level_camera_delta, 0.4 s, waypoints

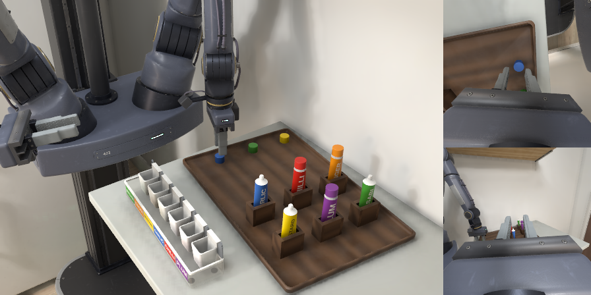R -270 465 778, 98 -15 15, 15 0 -99, 26. L -13 727 1107, 0 100 0, -22 0 97, 34. Base. Camera 782, -1 55 83, 100 2 0

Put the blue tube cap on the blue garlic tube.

R500500500500500500500 L496504504500490500500 B500501500
